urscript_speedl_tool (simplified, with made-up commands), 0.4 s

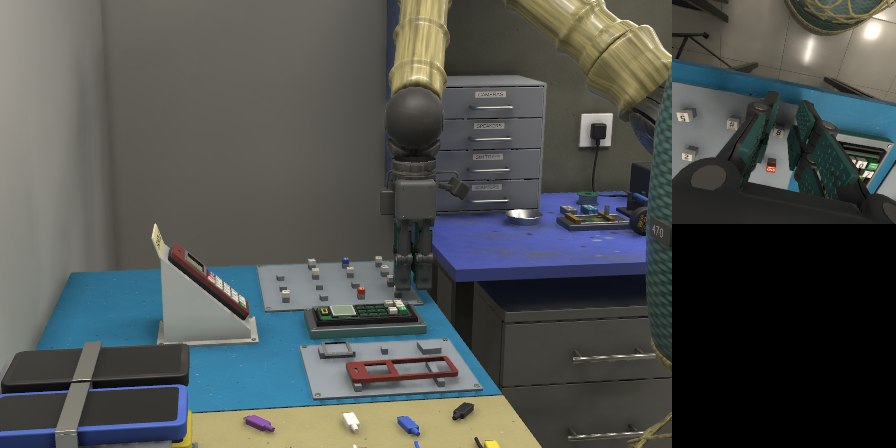R 112 406 1301, 1 100 0, 4 0 -100, 21. Camera 440, 0 25 97, 100 0 0

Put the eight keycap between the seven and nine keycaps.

speedl(in_tool([0.000, 0.001, 0.008, 0.00, 0.00, 0.00]), a=5)
rq_move(207)
